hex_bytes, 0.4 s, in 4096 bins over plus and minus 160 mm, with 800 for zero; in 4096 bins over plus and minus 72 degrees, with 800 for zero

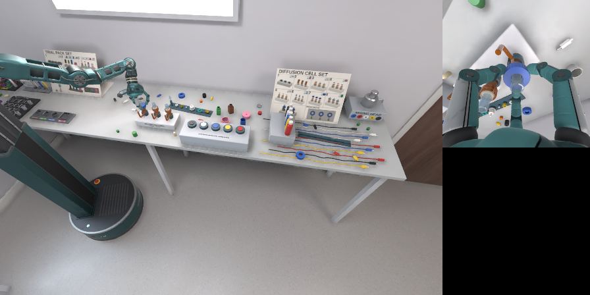R -527 860 1027, 0 100 0, -15 0 99, 43, tips 0 -29 152, 26 15 152, -26 15 151. Base. Camera 986, -3 79 62, 100 3 0

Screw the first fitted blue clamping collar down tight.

8007FC80180180891CCF5800800800800800800800800800800800800
